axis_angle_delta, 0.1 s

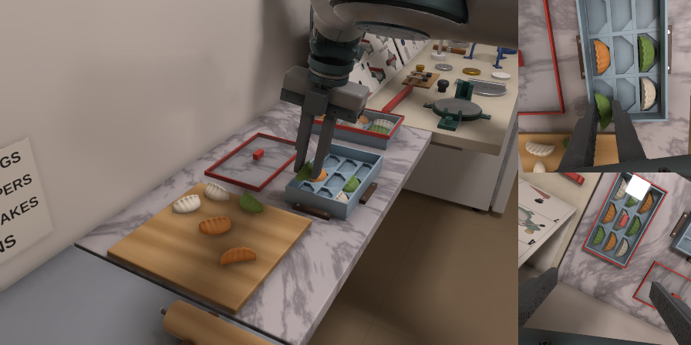R 611 -409 225, 0 0 -100, 0 100 0, 128. L 588 -65 67, 13 -4 -99, -95 27 -14, 21. Camera 533 654 473, 17 -85 -50, -98 -19 0

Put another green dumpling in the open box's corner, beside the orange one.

right position: 0.0 0.0 0.0; rotation: -0.72 -0.69 -0.05 0.1
left position: -0.5 -0.5 -0.2; rotation: -0.06 -0.08 -0.99 2.9; gripper: 2.0
